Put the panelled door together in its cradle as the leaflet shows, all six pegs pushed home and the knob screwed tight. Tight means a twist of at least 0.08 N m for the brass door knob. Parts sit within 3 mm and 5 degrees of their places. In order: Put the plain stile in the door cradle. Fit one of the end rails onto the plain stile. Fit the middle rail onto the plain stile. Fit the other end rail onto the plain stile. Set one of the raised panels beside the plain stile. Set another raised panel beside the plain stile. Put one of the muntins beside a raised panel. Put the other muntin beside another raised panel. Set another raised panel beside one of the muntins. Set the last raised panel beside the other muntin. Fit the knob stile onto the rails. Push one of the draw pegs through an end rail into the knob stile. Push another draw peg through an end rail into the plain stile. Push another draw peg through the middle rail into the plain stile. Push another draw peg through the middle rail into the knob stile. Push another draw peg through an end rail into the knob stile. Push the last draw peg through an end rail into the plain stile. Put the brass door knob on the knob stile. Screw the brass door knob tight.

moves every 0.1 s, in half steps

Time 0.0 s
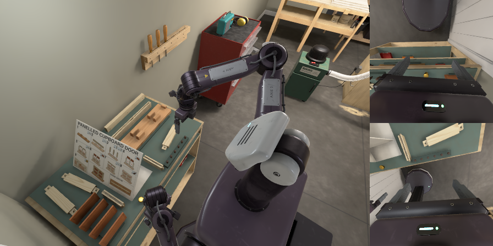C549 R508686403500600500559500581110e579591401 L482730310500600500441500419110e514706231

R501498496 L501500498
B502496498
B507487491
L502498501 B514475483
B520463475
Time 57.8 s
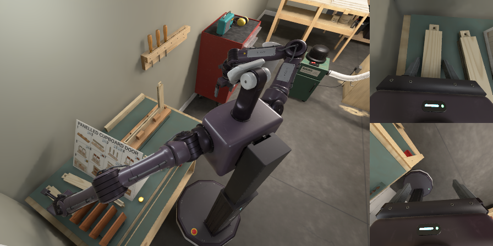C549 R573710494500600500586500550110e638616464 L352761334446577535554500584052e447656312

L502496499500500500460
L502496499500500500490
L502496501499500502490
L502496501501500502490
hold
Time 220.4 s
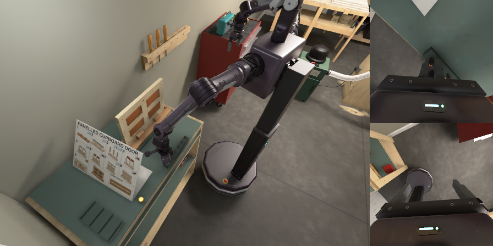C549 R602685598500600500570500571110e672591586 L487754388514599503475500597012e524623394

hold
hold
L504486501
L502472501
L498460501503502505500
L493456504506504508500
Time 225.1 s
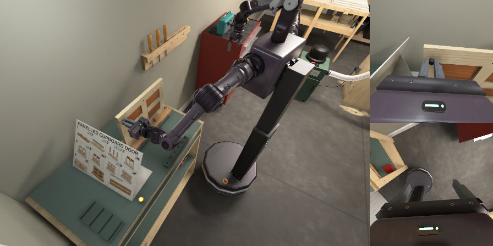C549 R602685598500600500570500571110e672591586 L428696416414513550550500586012e530626388

L493496504
L499498504
hold
L502498501
hold
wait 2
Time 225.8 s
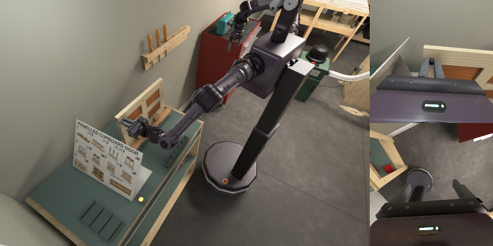C549 R602685598500600500570500571110e672591586 L427696416414513550550500586012e529627389

L504498501499500502510
hold
hold
hold
hold
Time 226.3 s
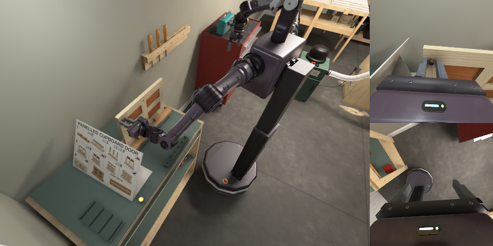C549 R602685598500600500570500571110e672591586 L427696416414513550550501586022e529627389

hold
hold
hold
L517492490
L530488481501500498500
L538484473496500491500
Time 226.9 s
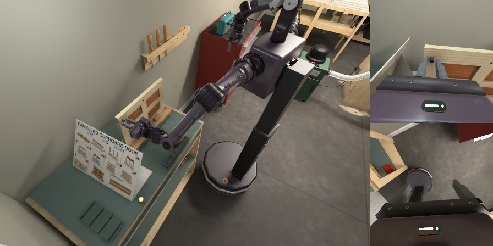C549 R601685598500600500570500571110e672591586 L431695414415515550550500586022e531625388

L540480465491500485503
L537480460487500478500
L535486462483500471500
L536496466481500468500e537434501
L541510471481500468504
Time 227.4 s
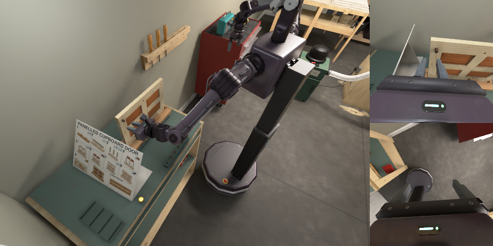C549 R602685598500600500570500571110e672591586 L440693404421542545550500587026e541607386

L545522477481500468500
L548534484480500468500
L548540490480500468500
L550544492481500468500
L549544494482500466500
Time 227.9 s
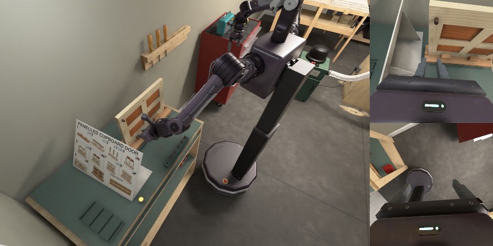C549 R602685598500600500570500571110e672591586 L453703400439571535550500587026e542596392

L547544494482500466503
L547544496481500468500
L547544496481500468505
L547544496480500468500
L546544498480500468500
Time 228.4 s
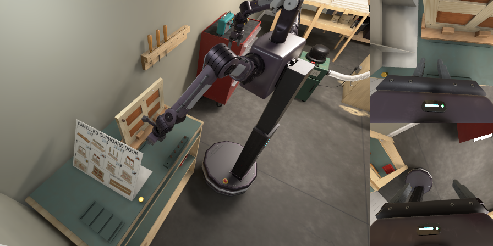C549 R602685598500600500570500571110e672591586 L465716399465591520550501587031e536592399

L546544498481500468500
L549544496482500466500
L549542496482500466500
L547542496481500468500
L547540496481500468500
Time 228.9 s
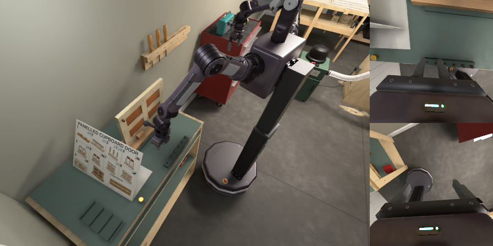C549 R602685598500600500570500571110e672591586 L478729398495600503550500587031e527596405

L549540496481500468500
L549538496480500468500
L548538498480500468500
L542536499483500471500
L538530498486500476500
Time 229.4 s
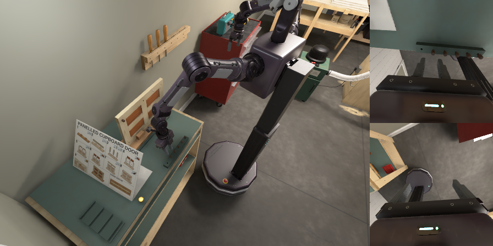C549 R602685599500600500570500571110e672591586 L489740397525596486550500587031e516607410

L528518497490500483500
L517508498494500490500
L508502500
hold
hold
hold
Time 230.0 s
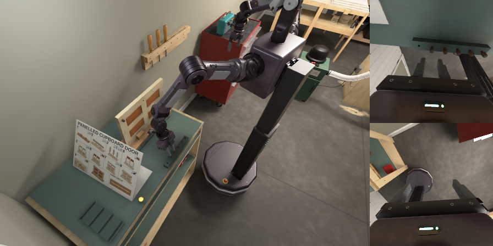C549 R602685598500600500570500571110e672591586 L492742397531593482550500587031e514612412

hold
L502510499
L502524499
L504534499
L502536499
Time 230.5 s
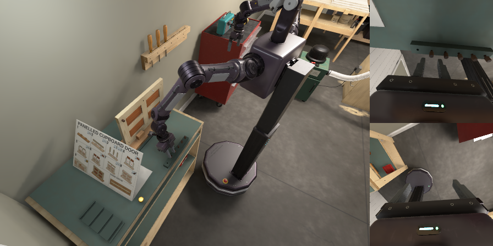C549 R602685598500600500570500571110e672591586 L492748397531593482550500587031e513617412

L502530499
L502522501500502500500
L502512501
L504506501
hold
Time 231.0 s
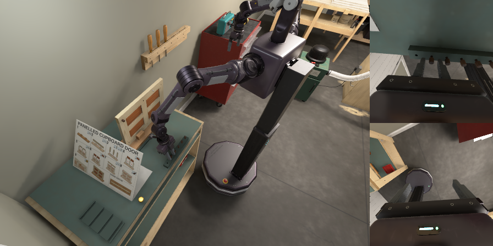C549 R602685598500600500570500571110e672591586 L492753397531593482551500586031e511622412

hold
L502498501500500500469
hold
hold
hold
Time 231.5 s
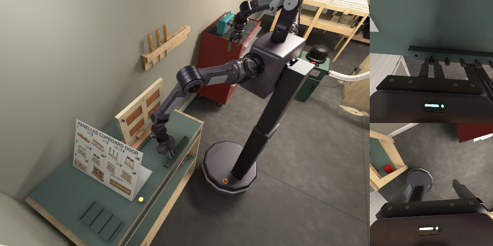C549 R602685598500600500570500571110e672591586 L492754397531593482551500586012e511623412

hold
hold
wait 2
L502486499
L502472501499500502500
L497462503503500505500
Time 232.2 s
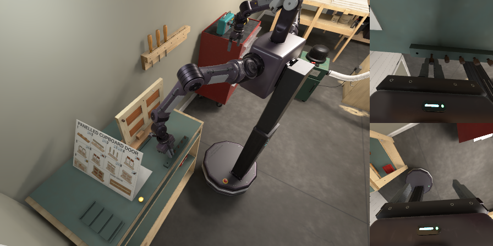C549 R601685598500600500570500571110e672591586 L492750397530594482551500586012e512620411

L493458502504500507500
L480462505509500515500
L469466508514500524500
L462470511517500529500
L458474512519500532500
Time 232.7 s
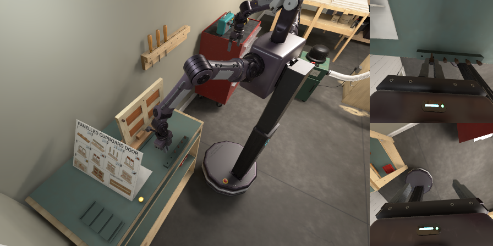C549 R602685598500600500570500571110e672591586 L483741399511599493551500586012e518608407

L456478511519500532500
L453478512519500532500
L451482514519500532500
L449484513519500532500
L451488514519500532500
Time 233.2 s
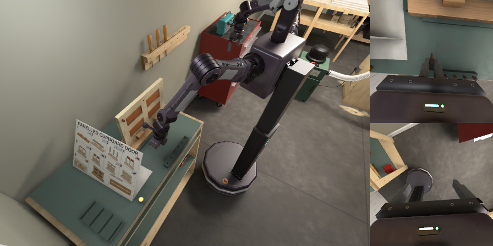C549 R602685598500600500570500571110e672591586 L469736403481598511551500586012e524603402

L451492514520500532500
L449496511520500532500
L449498511518500534500
L451502514518500534500
L455508515519500532500
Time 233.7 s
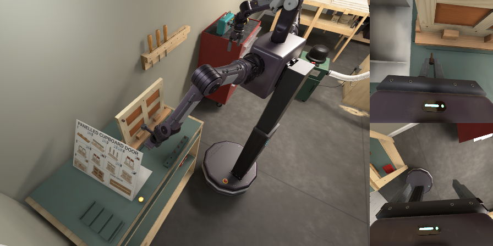C549 R602685598500600500570500571110e672591586 L455736406453584528551500586012e526611396

L458514512519500532500
L460518510519500532500
L463522509519500532500
L464524509518498534500
L466526510518498534500
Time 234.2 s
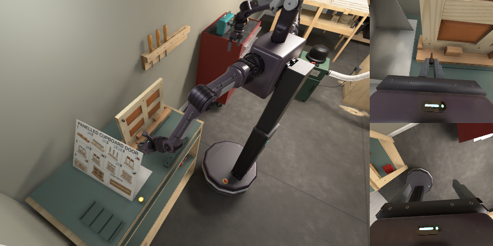C549 R602685598500600500570500571110e672591586 L443742409431560540550500586012e524631393

L469526508519500532500
L471524507517500529500
L478520507516500527500
L487512503509500519500
L496506501506498510500
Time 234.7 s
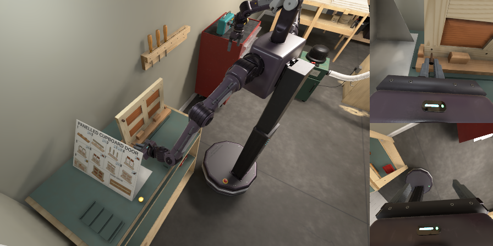C549 R602685598500600500570500571110e672591586 L436748411420537547551500586012e527658397

L498500499503498505500
hold
hold
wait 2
L499498504500500500508
L492496506
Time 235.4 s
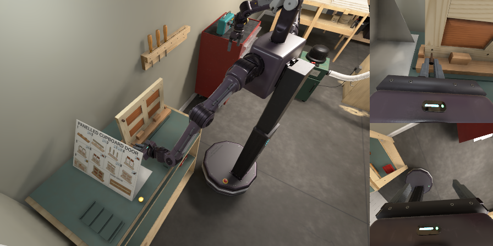C549 R602685598500600500570500571110e672591586 L436748411419536547550500586012e527661397

L488496507
L487496509
L487498509
L488498507499502502508
L487496509
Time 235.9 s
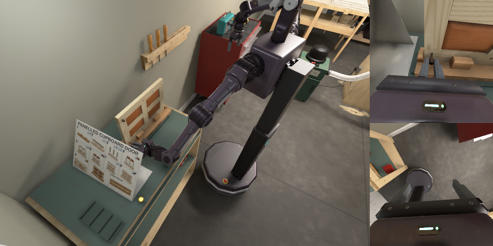C549 R602685598500600500570500571110e672591586 L432748413419536547551500586012e527663399

L485496510500500500500
L485496510
L487496509
L492498506
L497498503
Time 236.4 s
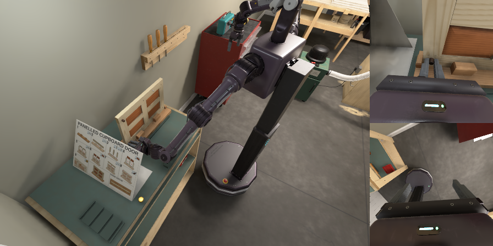C549 R602685598500600500570500571110e672591586 L427748416420536548551500586012e526665401

hold
hold
hold
L500498500500500500510
hold
hold
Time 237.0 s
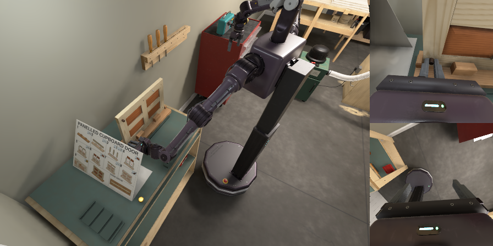C549 R602685598500600500570500571110e672591586 L427748416420536548551500586018e526665401

hold
hold
hold
hold
hold
L516492494
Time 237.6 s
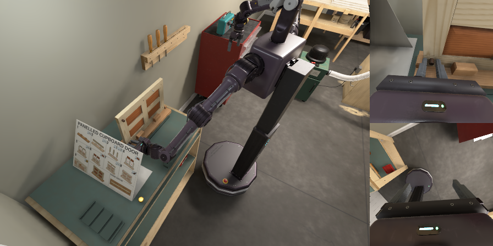C549 R602685598500600500570500571110e672591586 L427748416420536548551500586022e526665401

L528488487
L540484482495500495500
L546478483491500487503
L542470488489500479500
L541470494484500473504
